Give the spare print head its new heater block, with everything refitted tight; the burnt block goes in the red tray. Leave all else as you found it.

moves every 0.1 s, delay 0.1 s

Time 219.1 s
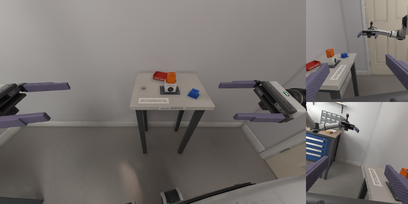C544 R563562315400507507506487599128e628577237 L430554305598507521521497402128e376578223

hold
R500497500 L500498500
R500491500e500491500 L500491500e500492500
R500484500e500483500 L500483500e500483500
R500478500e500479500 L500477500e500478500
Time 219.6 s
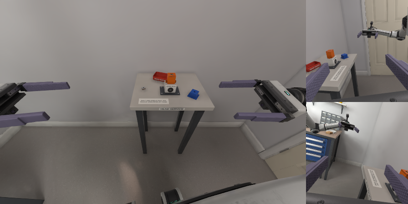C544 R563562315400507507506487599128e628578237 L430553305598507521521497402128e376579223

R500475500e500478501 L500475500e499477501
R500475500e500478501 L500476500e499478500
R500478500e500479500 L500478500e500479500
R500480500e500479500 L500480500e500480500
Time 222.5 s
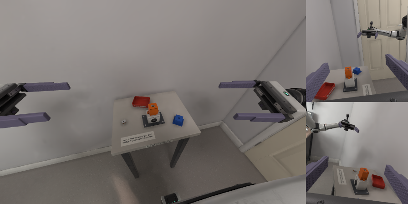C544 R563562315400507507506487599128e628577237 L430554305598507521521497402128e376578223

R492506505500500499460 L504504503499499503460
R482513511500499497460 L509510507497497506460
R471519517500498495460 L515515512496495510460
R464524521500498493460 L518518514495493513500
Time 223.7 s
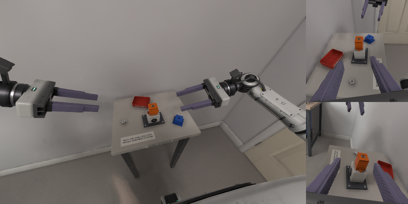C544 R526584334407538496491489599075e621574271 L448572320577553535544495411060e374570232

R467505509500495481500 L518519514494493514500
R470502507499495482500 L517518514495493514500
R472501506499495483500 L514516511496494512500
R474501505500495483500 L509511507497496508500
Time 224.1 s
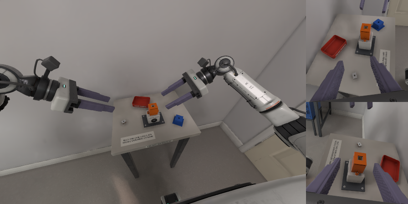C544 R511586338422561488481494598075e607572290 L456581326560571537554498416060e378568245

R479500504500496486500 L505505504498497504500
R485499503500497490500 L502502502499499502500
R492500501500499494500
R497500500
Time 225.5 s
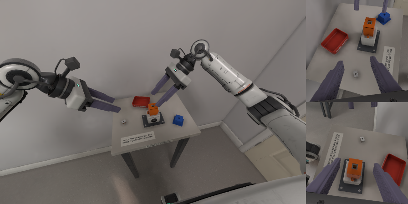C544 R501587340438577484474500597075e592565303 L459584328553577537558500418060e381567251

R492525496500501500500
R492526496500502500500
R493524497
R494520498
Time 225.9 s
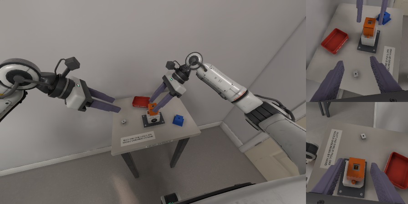C544 R498598339438577485476500597062e592570301 L459584328552577537558500418060e381567251

R496516499
R497512499500500500465
R498507499
hold
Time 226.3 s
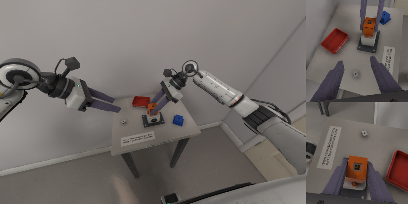C544 R496604338438577484476500597037e591573300 L459584328552577537558500418060e381567251

hold
R499495500
R499487500
R499473500
R500457501500501500500 L501499499500500500486
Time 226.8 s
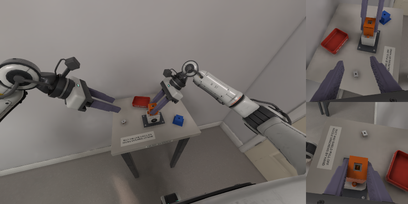C544 R496603337438577485476500597037e591573300 L459584328553577537558500418060e381567250

R503457505500502499500 L509501502500502500500
R508458512500505500500 L521503506500506499500
R516472522500511500500 L534504509501509499500
R523491531500516500500 L543505512501511499500
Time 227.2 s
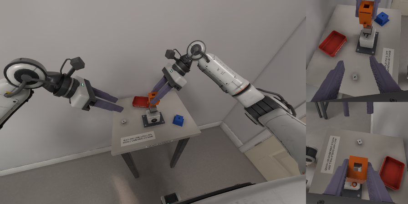C544 R497584340438577487480500598037e591565304 L463585329554576534554499416047e384567254

R526509536500518501500 L548506514501513499500
R525523535500517500500 L548507513501513498500
R523534532500516500500 L546506512501512498500
R521539529500515500500 L542505511501511499500
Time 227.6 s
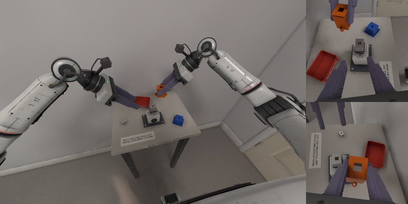C544 R508586355436577503504500600037e596564301 L483587334561575524537500407046e397569267

R518541525500513500500 L532504509501509499500
R515539520500510500500 L521502506501505499500
R510537514501507499500 L509501502501502500500
R507533509501505499500 L503500501
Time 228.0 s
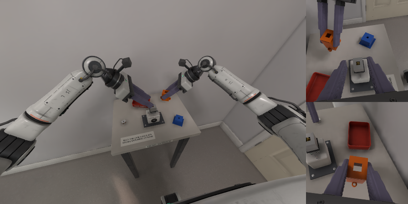C544 R515604366438577514523501597037e600570297 L497589338565574516525500403046e408568274

R503527504 L500500500
R501520501
R500511500
hold
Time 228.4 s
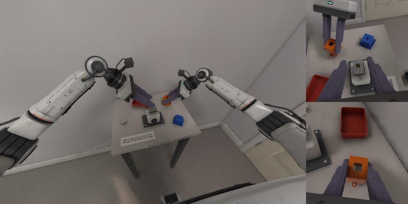C544 R517616368439577518528500596037e600574294 L498589338565574517524500403046e409568275

hold
hold
hold
R500502500 L502508501
R500505500 L505515501
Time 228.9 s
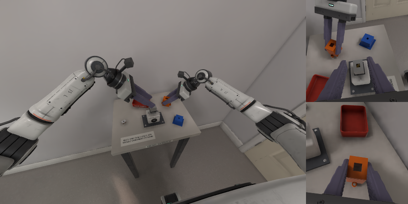C544 R517617368439577518528500596037e600574294 L498589339565574517524501403046e409568275

R500507499 L506518501
R500506499500501501500 L506517501
R500503500 L505514501
R500501500500500500525 L503511501500500499470
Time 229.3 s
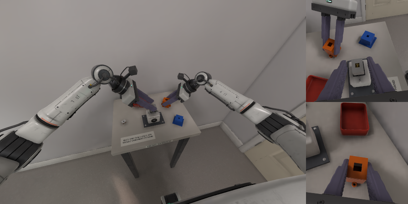C544 R517619368439577518528500596037e600575294 L501597339565574516524500403046e410571274

L501507500
hold
hold
hold
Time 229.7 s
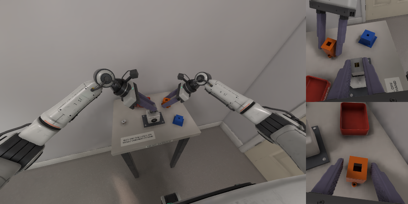C544 R517619368439577518528500596062e600575293 L501599339566574516524500403025e410573273

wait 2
R503490499 L500493500
R506479498 L500484500
R509468498 L499471500
R509463496499500499500 L497467501499499500500
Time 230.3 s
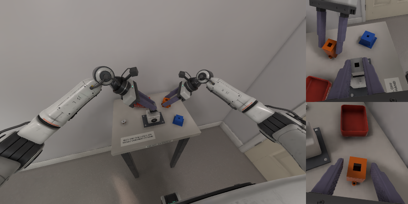C544 R519615368439577518528500596062e602574293 L501596339566574516524500403025e411571274

R502461491497503496500 L486472503499493500500
R494462486496505492500 L473483505500486500500e481498491
R487467482494507488500 L464498506501482500500
R483472480493508487500 L463513506500482500500
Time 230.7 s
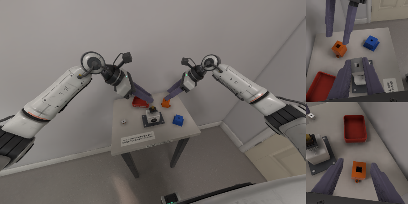C544 R520599364444581518532501595062e603566296 L495585340563574523534500406025e406566274

R483479480493508487500 L465528507500482499500
R483486479492508486477 L467539506500483499500
R482493479492509486500 L471543505500486500500
R482498479493509486500 L476542504500488500500
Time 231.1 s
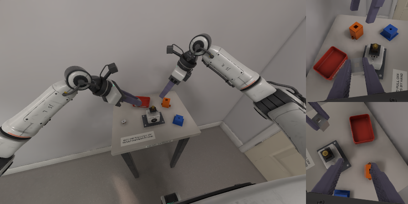C544 R512589355464592514544503590062e592558305 L480595343555573540558500419025e396573264

R482501479493508487500e466484515 L484540502500492500500
R482501478492508487500e469477513 L490536501500495501500
R484501479493508487500e469475511 L495528501
R485500482494507489500e471478508 L498521500500499500500
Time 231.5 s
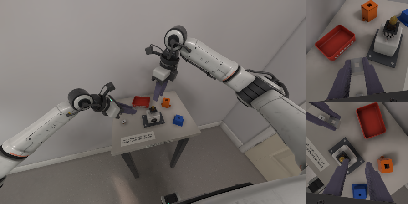C544 R505589345485599507556502583039e578551312 L472613344550573546568500427025e393580255

R489500486495505492500e478482505 L500511500
R493500490497504494500e484488503 L500504500
hold
hold
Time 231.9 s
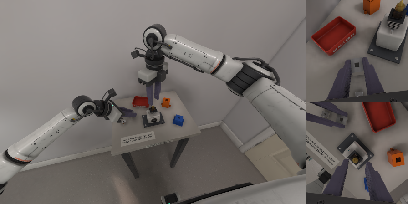C544 R500589339500600501563500578039e568542315 L471618344549573547569500428025e393582254

R500500500
hold
hold
hold
R500508500499500500500e501498500 L500503500
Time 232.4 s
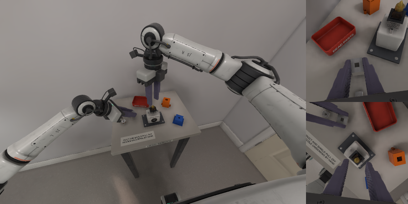C544 R499588339500600501563500577039e568542315 L471618344549573547569500428025e393582254

R499516500e505498499 L500506500
R500519500e505503499 L500507500
R500517500e504507499 L500507500
R500514500e501505500
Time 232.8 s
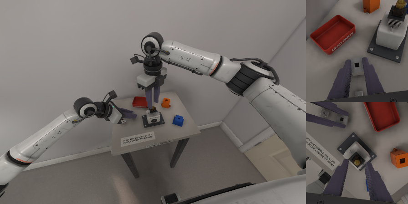C544 R499595339500600500563500577039e569543314 L471621344549573547569500428025e394583253

R500511500500500500462e503505499 L500501501500500500519
R500506500
hold
hold
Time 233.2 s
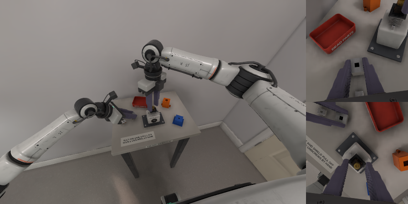C544 R499599339500600500563500577039e569545314 L471622344549573547569500428025e394584253

hold
R500500500
hold
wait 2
R500500500500477500500 L498492498
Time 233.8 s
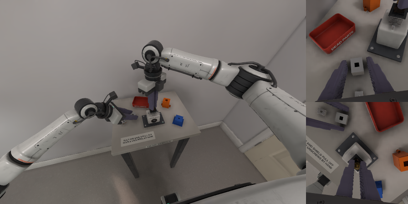C544 R499600339500600500563500577012e569545314 L471622344549573547569500428044e394584253

R500500500500454500500 L496484496
R500500500500446500500 L495478496
R500500500500445501500 L496476495
R500500500500445501500 L496480496
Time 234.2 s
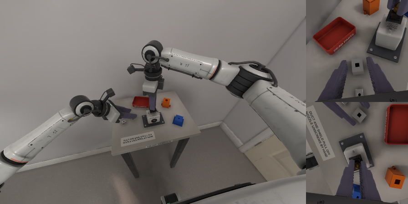C544 R499600339500600500515500599012e569545314 L470616343549573547569500428044e392581253

R500500500500445500500 L497485497
R500500500500445500500 L498492498
R500500500500445500500
R500500500500445500500
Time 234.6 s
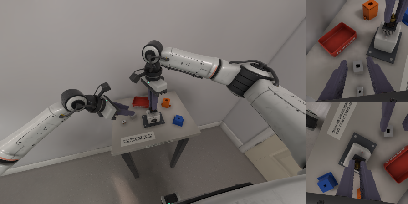C544 R499600339500600500437500578012e569544314 L469609342549573547569500428044e390579253

R500500500500445500500
R500500500500445500500
R500500500500445501500
R500500500500445501500
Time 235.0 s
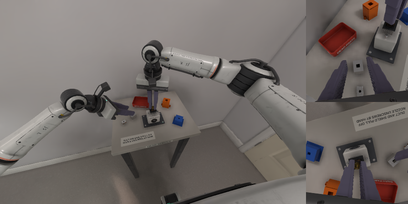C544 R499600339500600500400500506012e569543314 L469609342549573547569500428044e390579253

R500500500500445500500
R500500500500445500500
R500500500500449500510
R500500500500468500509
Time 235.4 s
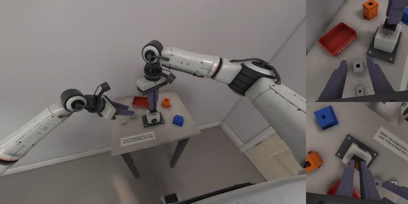C544 R499600339500600500428500431012e570543314 L469609342549573547569500428044e390579253

R500500500500492500500
R500500500500521500500
R500500500500543500500
R500500500500553500500
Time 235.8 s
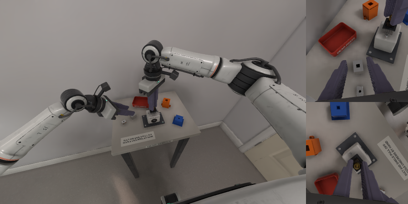C544 R499600339500600500439500421021e570542314 L469609342549573547569500428044e390579253

R500500500500555500500
R500500500500555500500
R500500500500555500500
R500501500500555500500
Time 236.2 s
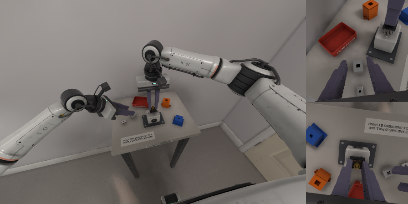C544 R499599339500600500401500490021e570543314 L469609342549573547569500428044e390579253

R500501500500555500500
R500500500500555500500
R500500500499555500500
R500500500499555500500
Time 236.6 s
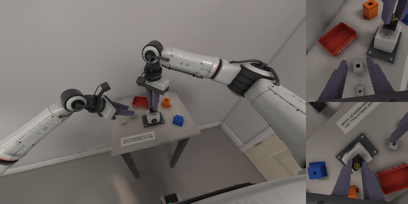C544 R499600339500600500425500566021e570544314 L469609342549573547569500428044e390579253

R500500500500555500500
R499500500501555500500
R500500500500555500500
R500500500500555500500
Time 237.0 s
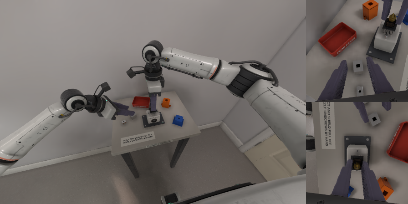C544 R499600339500600500498500600021e569545314 L469609342549573547569500428044e390579253

R500500500500556500500
R500500500500555500500
R500500500500555500500
R500500500500555499500
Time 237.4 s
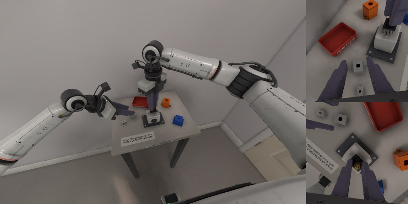C544 R499600339499600500573500569021e569545314 L469609342549573547569500428044e390579253

R500500500499555499500
R500500500500555500500
R500500500500555500500
R500500500500555500500
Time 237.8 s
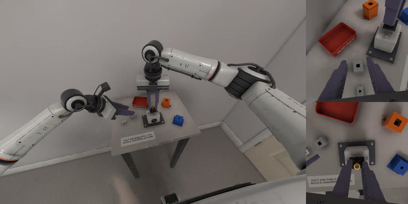C544 R499600339500600500600500493021e569546314 L469609342549573547569500428044e390579253

R500500500500555500500
R500500500500555500500e500494501
R500500500500555499500
R500499500500555499500
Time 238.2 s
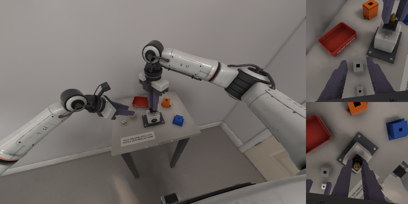C544 R499599339499600500562500422021e569546314 L469609342549573547569500428044e390579253

R500500499500551500488
R500500500500532500500
R500500500500512500500
hold
